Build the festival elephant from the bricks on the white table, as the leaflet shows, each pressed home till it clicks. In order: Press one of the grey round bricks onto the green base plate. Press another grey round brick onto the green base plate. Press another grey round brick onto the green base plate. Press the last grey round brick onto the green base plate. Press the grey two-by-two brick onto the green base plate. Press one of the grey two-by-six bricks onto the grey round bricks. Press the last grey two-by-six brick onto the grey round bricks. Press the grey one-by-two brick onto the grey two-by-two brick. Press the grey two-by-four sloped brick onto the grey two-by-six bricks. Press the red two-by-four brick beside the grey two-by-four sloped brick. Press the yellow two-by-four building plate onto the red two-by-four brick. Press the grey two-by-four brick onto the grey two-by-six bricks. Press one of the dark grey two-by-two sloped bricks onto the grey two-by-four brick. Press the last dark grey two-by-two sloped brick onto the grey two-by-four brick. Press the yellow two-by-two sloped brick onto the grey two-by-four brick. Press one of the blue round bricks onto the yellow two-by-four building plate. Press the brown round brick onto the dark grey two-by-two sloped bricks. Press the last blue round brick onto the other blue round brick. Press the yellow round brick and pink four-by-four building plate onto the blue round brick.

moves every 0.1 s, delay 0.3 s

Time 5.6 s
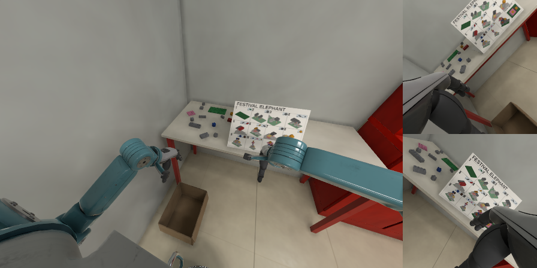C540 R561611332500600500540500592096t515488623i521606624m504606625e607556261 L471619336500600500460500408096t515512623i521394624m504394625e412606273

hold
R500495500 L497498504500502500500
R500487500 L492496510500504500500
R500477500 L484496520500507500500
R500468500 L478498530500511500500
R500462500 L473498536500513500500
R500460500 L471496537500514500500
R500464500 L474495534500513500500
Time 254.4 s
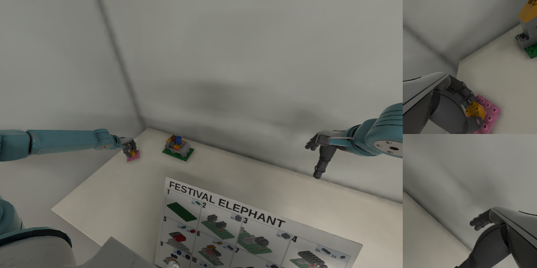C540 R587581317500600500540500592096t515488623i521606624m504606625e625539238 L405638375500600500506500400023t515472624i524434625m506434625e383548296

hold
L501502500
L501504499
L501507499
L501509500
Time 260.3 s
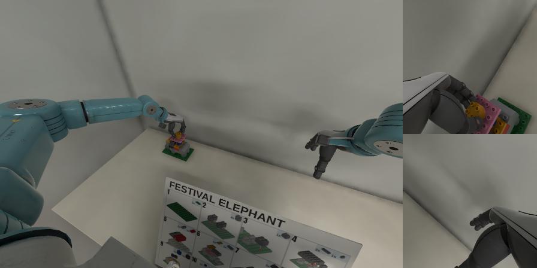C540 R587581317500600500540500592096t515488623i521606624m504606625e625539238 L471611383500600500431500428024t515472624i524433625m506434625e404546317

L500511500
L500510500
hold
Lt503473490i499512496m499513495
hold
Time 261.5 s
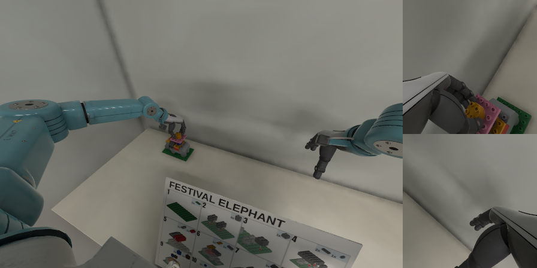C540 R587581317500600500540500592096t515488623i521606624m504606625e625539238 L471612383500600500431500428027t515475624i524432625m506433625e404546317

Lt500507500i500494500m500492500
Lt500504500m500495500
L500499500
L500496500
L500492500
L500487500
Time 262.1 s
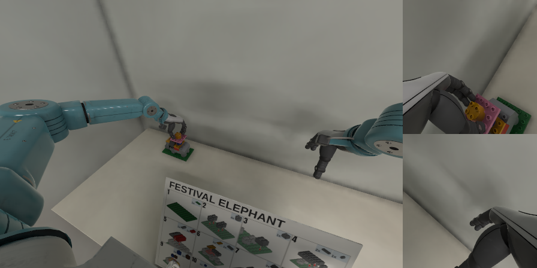C540 R587581317500600500540500592096t515488623i521606624m504606625e625539238 L471612383500600500431500428041t515481624i524425625m506425625e404546317

L500485500
L504490504
L508497509
L511500511
L511501510
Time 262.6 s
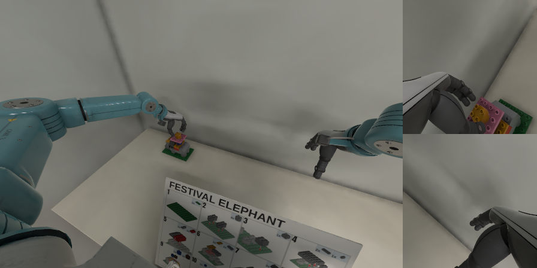C540 R587581317500600500540500592096t515488623i521606624m504606625e625539238 L471607383500600500431500428041t514481624i524425625m506425625e404544317

L507503507
L503505504
L501505501
L500505500
L500506500
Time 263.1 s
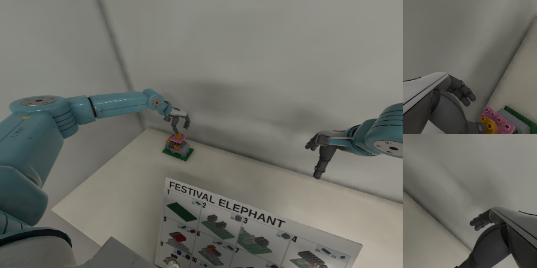C540 R587581317500600500540500592096t515488623i521606624m504606625e625539238 L476607387500600499431500428041t514481624i524425625m506425625e410546320

L500506500
L500507500e501499500
L499509500
L499511500t501499501
L499513500
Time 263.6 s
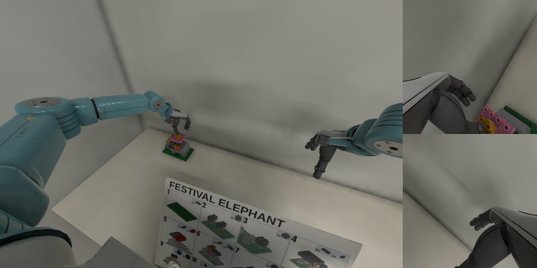C540 R587581317500600500540500592096t515488623i521606624m504606625e625539238 L476609388500600500431500428042t514482624i524425625m506425625e410546320

L499514499
Lt502498501
L498514499
hold
Lt502498500
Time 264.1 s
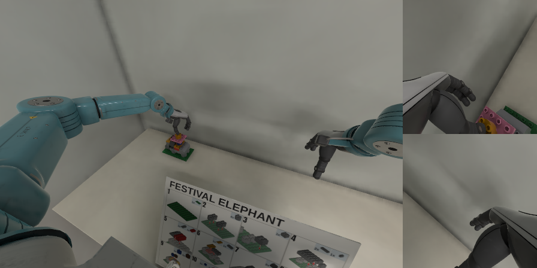C540 R587581317500600500540500592096t515488623i521606624m504606625e625539238 L476609388500600499431499428042t514482624i524425625m506425625e411546321

L498511499
L498507499t503498500
L499502500
L500497500
L500490500
L499485500
L491487503501500500500t499501500
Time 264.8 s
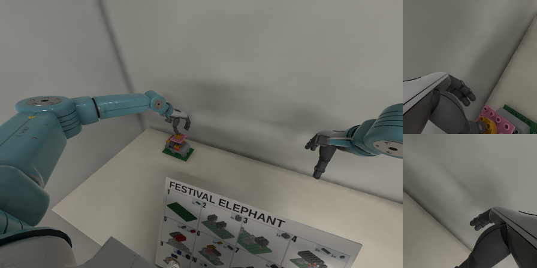C540 R587581317500600500540500592096t515488623i521606624m504606625e625539238 L476609388500600499431499428040t516480624i524425625m506425625e411545320

L481490508
L470492514t498501500
L461493518
L459492518
L461491517e496497498
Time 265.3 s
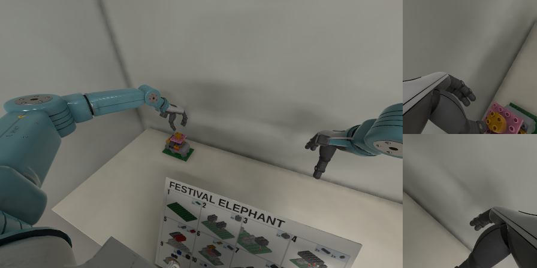C540 R587581317500600500540500592096t515488623i521606624m504606625e625539238 L468602391500600500431500428041t516481624i524425625m506425625e407544318

L467491515
L474493512
L482498508
L489502505
L495503502
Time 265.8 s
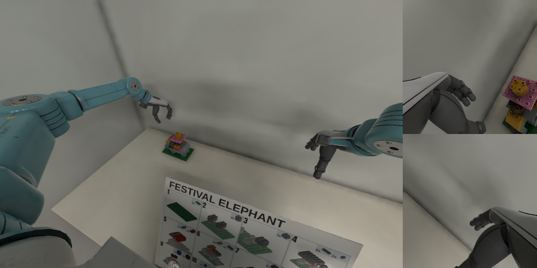C540 R587581317500600500540500592096t515488623i521606624m504606625e625539238 L449598399500600500431500428041t515481624i524425625m506425625e405543317

hold
L500500500
hold
hold
hold
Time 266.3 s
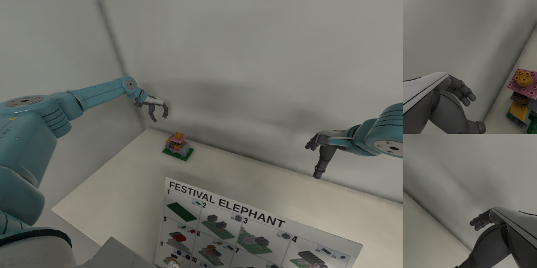C540 R587581317500600500540500592096t515488623i521606624m504606625e625539238 L446598401500600500431500428041t515481624i524425625m506425625e406544318

hold
hold
hold
hold
hold
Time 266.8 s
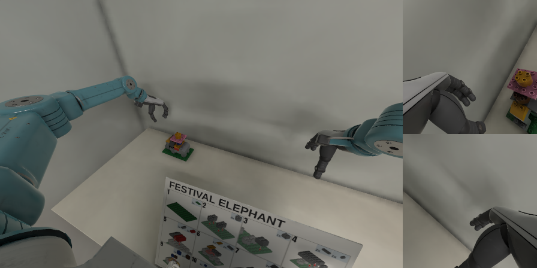C540 R587581317500600500540500592096t515488623i521606624m504606625e625539238 L446598401500600500431500428041t515481624i524425625m506425625e406544317

done
